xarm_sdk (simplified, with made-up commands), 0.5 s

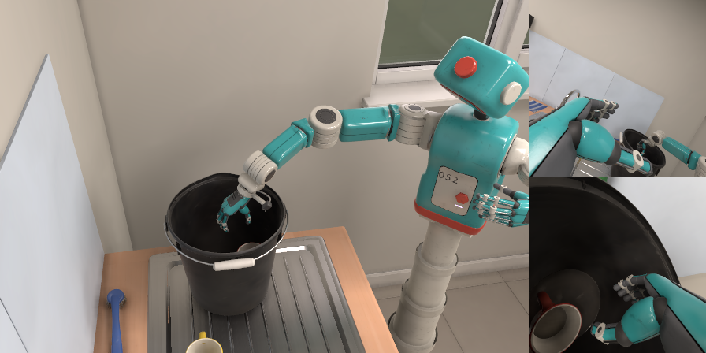R 426 -395 1122, -11 6 -99, 80 -59 -12, 44, tips 10 4 82, 14 58 83, 3 58 83, -8 58 80, -18 57 72. L 324 92 1392, -18 -98 -4, -96 19 -19, 63, tips 10 8 81, 14 -69 82, 3 -70 83, -8 -70 80, -19 -69 68. Camera 1089 144 1938, -65 -45 -62, -58 82 1
right.set_servo_cartesian([426.1, -395.0, 1121.9, -172.8, 0.8, 53.4])
right.set_gripper_position(593)
right.move_thumb(9.9, 3.9, 82.0)
right.move_index(13.9, 58.0, 82.9)
right.move_middle(2.7, 57.9, 82.9)
right.move_ring(-8.0, 58.0, 80.2)
right.move_little(-17.8, 57.4, 72.0)
left.set_servo_cartesian([324.1, 91.8, 1392.1, -102.3, -78.7, -178.4])
left.set_gripper_position(850)
left.move_thumb(9.9, 7.6, 81.3)
left.move_index(13.9, -69.4, 82.1)
left.move_middle(2.6, -69.7, 82.7)
left.move_ring(-8.3, -70.2, 80.2)
left.move_little(-18.6, -68.6, 67.6)

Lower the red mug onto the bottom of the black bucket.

right.set_servo_cartesian([428.5, -407.7, 1240.4, -188.8, 0.3, 50.4])
right.set_gripper_position(763)
right.move_thumb(9.9, -3.2, 82.0)
right.move_index(13.9, 65.4, 83.0)
right.move_middle(2.7, 65.4, 82.9)
right.move_ring(-8.1, 65.6, 80.3)
right.move_little(-18.9, 64.9, 69.9)
left.set_servo_cartesian([324.0, 91.9, 1392.1, -102.0, -78.6, -178.7])
